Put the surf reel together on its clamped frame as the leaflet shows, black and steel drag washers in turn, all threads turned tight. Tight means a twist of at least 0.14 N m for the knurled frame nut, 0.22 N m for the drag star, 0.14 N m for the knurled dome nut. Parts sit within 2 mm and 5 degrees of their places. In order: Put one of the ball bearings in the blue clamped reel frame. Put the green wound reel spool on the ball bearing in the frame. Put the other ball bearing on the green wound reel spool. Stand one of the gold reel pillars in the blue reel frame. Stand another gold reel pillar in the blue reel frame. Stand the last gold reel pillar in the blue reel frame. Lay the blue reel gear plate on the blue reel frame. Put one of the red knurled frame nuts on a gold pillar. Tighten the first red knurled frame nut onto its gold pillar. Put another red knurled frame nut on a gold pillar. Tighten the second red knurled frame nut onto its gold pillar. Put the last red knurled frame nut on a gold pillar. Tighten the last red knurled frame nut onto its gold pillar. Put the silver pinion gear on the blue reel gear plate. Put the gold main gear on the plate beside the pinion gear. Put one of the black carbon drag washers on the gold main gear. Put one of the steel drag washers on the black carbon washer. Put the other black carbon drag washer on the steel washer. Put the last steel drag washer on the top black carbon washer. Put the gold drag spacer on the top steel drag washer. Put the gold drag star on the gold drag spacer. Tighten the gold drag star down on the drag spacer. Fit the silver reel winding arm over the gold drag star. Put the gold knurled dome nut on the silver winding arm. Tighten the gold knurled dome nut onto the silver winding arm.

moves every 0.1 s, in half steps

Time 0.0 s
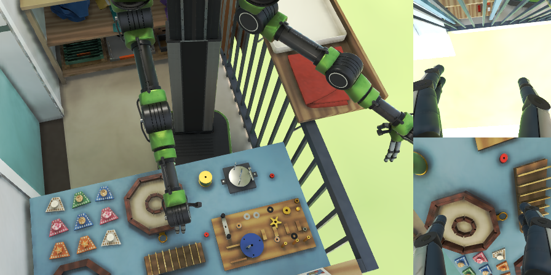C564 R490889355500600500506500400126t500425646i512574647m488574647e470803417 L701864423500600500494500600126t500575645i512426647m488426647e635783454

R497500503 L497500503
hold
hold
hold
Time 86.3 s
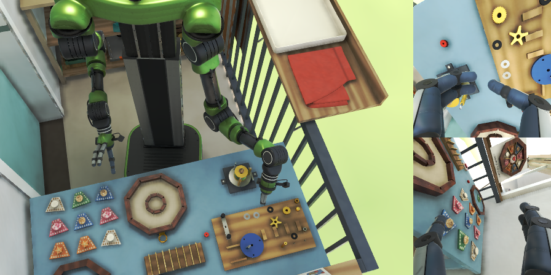C564 R412883402505514401474405485126t500425646i512574647m488574647e390852539 L576890376500600504481504402018t500518629i512483631m488483631e529869455

L551506368496488499500
L551506368496488499500
L551506368494490500500
L553506369494490500500
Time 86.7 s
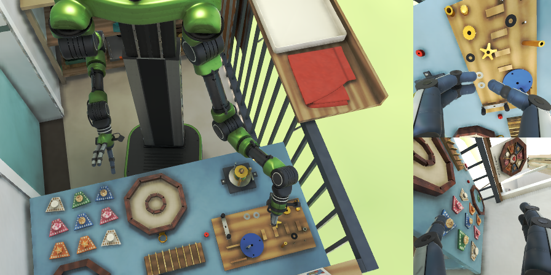C564 R412883402505514401474405485126t500425646i512574647m488574647e390852539 L584891355500600503487503401018t500518629i512483631m488483631e538861440

L552508371494490500500
L552508371494488500500
L549514376496488499500
L544522388496490499500
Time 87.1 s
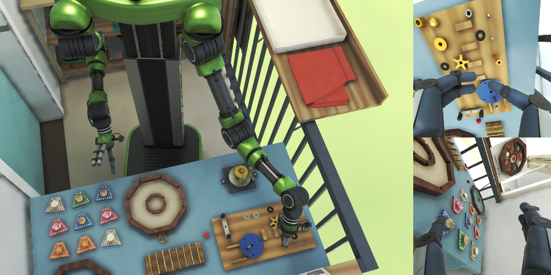C564 R412883402505514401474405485126t500425646i512574647m488574647e390852539 L592892335499600502493501400018t500518629i512483631m488483631e546848425

L531532420
L518538457496496499500
L508534483
L503524497
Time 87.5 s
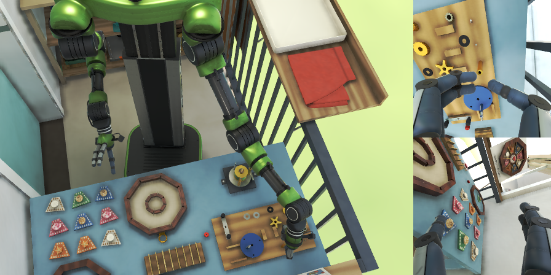C564 R412883402505515401474405485126t500425646i512574647m488574647e390853539 L595897327499600500495500400018t500518629i512483631m488483631e550839417

hold
hold
hold
hold
hold
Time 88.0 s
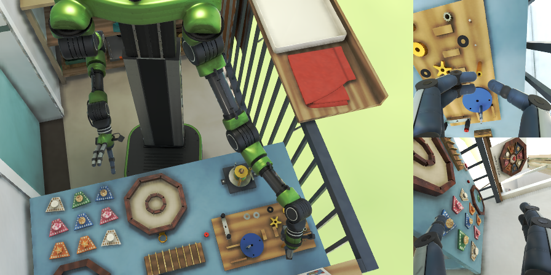C564 R412883402505514401474405485126t500425646i512574647m488574647e390853539 L596898327500600500495500400018t500518629i512483631m488483631e550839417

hold
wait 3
L502518504
L503536506501500499500
L503546506
